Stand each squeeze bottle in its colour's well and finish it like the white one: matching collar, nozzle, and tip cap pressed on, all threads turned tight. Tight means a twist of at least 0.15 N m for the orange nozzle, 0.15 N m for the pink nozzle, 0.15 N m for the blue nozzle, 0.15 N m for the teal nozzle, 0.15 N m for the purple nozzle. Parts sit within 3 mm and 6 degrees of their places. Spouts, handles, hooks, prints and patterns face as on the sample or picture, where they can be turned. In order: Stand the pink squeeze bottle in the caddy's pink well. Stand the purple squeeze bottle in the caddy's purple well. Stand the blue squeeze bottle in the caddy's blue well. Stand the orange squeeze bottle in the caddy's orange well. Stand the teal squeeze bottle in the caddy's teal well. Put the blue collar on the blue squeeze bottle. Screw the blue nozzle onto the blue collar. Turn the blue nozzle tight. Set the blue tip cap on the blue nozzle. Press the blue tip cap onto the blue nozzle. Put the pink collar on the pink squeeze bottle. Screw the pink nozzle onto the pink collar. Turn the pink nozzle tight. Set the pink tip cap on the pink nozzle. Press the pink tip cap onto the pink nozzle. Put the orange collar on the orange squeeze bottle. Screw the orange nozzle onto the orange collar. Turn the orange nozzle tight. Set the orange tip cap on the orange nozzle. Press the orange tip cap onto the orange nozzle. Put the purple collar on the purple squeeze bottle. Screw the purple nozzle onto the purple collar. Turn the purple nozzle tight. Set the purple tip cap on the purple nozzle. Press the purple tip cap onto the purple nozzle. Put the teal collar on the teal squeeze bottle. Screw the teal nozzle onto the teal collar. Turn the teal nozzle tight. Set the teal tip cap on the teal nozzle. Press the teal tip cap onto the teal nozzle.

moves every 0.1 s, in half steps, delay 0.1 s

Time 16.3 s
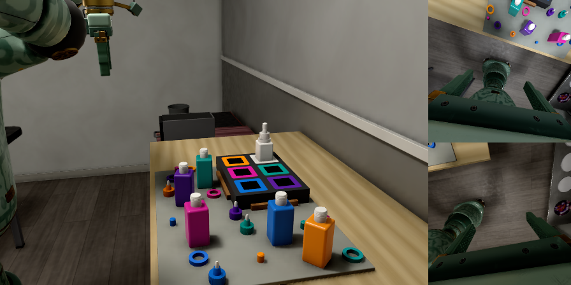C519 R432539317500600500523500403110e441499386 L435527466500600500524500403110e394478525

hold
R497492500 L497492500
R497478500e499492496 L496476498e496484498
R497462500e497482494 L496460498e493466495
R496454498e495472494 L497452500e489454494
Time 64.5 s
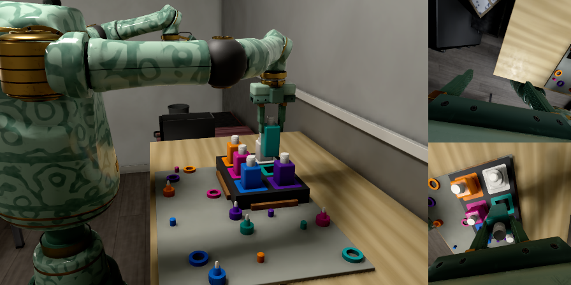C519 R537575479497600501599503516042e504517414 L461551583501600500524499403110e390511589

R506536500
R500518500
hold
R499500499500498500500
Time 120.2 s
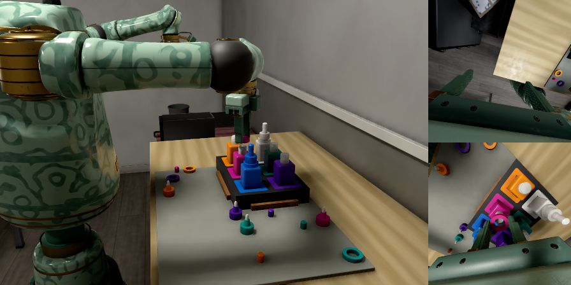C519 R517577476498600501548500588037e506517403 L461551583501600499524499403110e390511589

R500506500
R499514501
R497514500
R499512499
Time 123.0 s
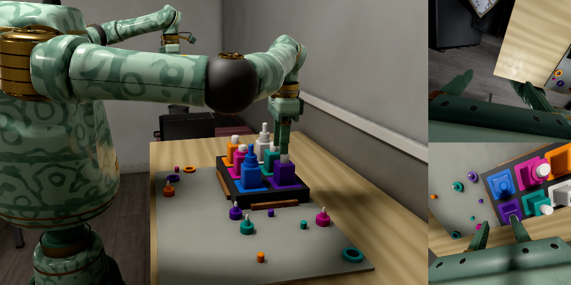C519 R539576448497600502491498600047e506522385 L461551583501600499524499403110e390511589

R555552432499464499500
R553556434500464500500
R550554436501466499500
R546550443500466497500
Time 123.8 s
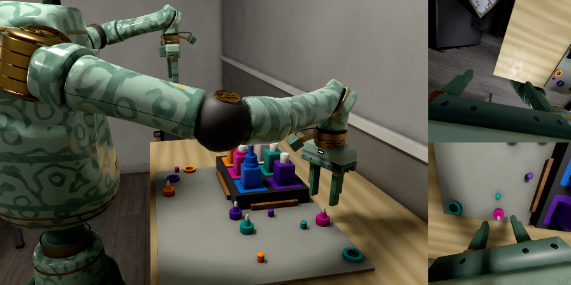C519 R558597425497600501446498584047e502535380 L461551583501600500524499403110e390511589

R500504500501496499500
hold
R500498500
R500502500
R501520501
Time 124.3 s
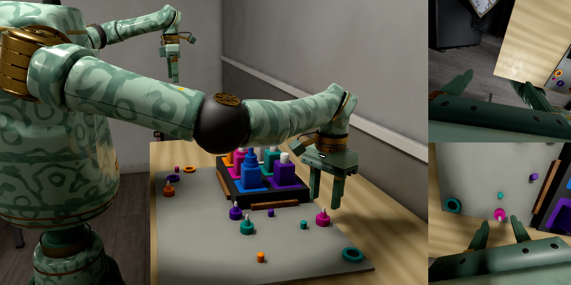C519 R559598425498600502442498582047e502536380 L461551583501600500524499403110e390511589

R501540501
R500550500
R500546500
R500534500
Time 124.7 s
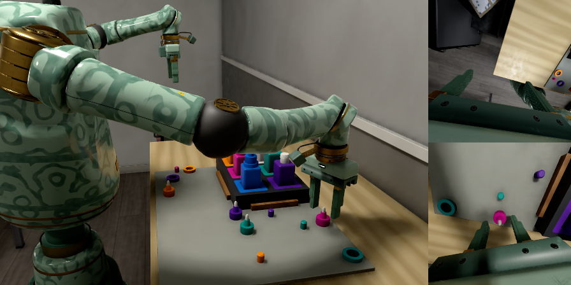C519 R559605425498600502443498582047e501540383 L461551583501600500524499403110e390511589

R500518500
hold
R497502500500500500468
R499500499
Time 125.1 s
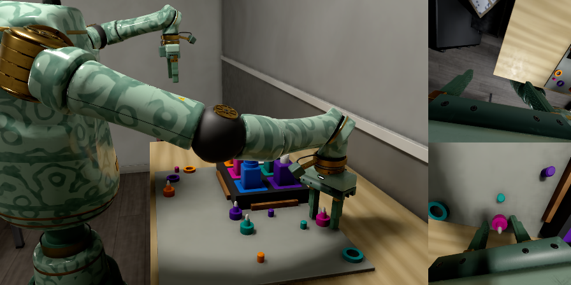C519 R559610425498600502443498582047e501542384 L461551583501600500524499403110e390511589

hold
R500498500
R499494501500498500500
R494474505499492499500
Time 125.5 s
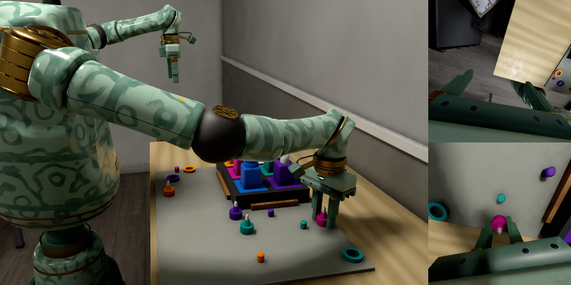C519 R559610425498600501443498582029e501542384 L461551583501600500524499403110e390511589

R488454513500484497500
R473440532500474500500
R457432551501464501500
R451430560499460501500
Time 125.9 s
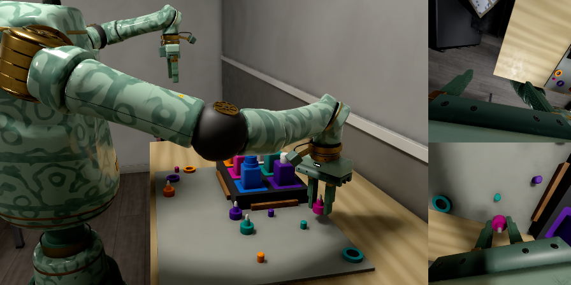C519 R556602429499600502433498574029e501539381 L461551582501600500524499403110e390511589

R450432561499458501500
R448432562500458503500
R447432564500458503500e512464519
R447432564501458501500
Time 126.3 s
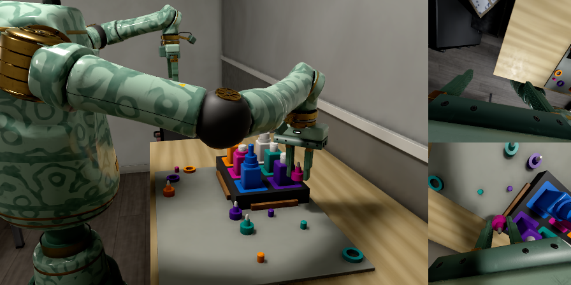C519 R545587442498600501414498551029e503534383 L461551583501600499524499403110e390511589

R447434564501458501500
R444442566500458503500
R441454572499458501500
R439480576500458500500
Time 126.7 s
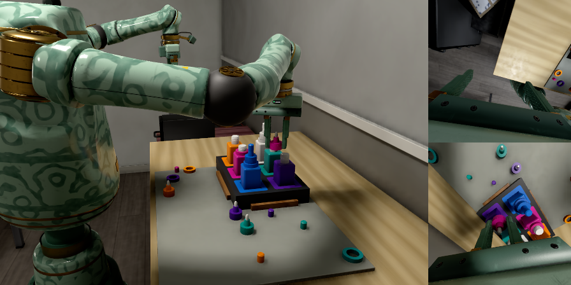C519 R534573455497600501402497522029e505527389 L461551583501600500524499403110e391511589

R438506574500458500500
R442520568500458500500
R454522557501460501500
R470522535501466501500
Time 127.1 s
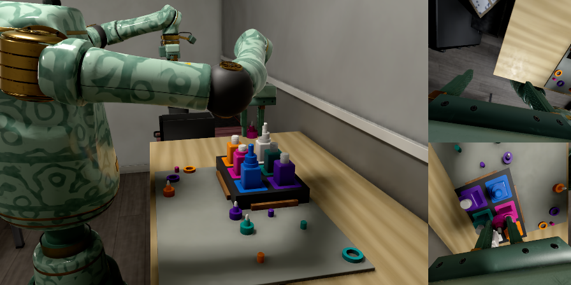C519 R521573471498600500401498490029e505527401 L461551583501600500524499403110e391511589

R485522516500474500500
R494514505500486500500
hold
hold
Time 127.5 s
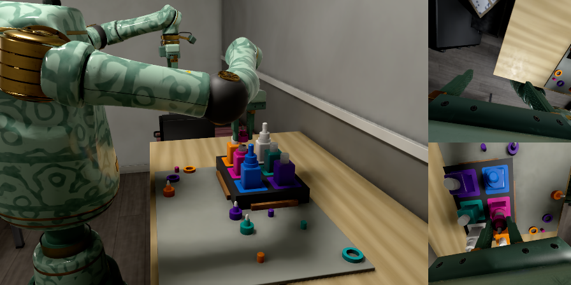C519 R516577476497600500404497471029e504532406 L461551583501600500524499403110e391511589

hold
hold
hold
R500500497
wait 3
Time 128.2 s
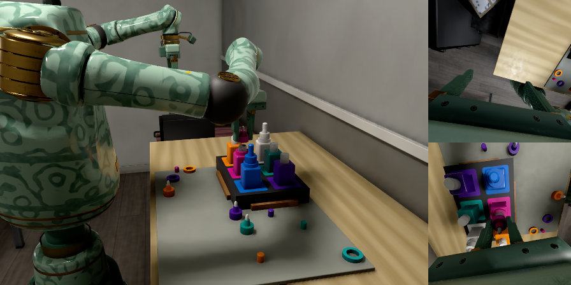C519 R517577476497600500404497471029e504532405 L461551583501600499524499403110e390511589

R499508499
R499516499501500499500
R499516499
R500514500
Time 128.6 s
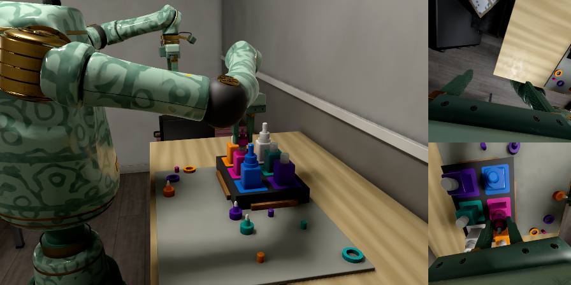C519 R516579476497600501404498471029e504533405 L461551583501600499524499403110e390511589

R500512500
R500510500500506500500
R499506499500546500500
R499504499500588500500
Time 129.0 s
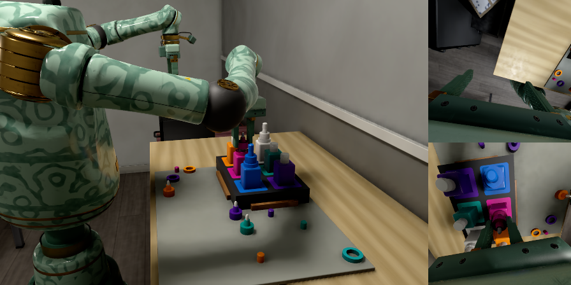C519 R516581476497600501403497476029e503535405 L461551583501600499524499403110e390511589

R499504499500608500500
R499504499500612500500
R499504499500614500500
R499504499501614501500
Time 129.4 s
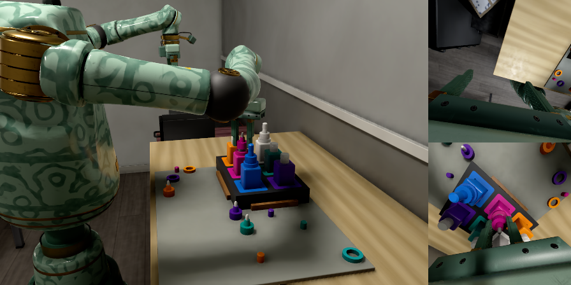C519 R516582476497600501415497552029e504530404 L461551583501600500524499403110e390511589

R499504499501612501500
R497504500500612500500
R497504500500612500500
R497504500500612500500
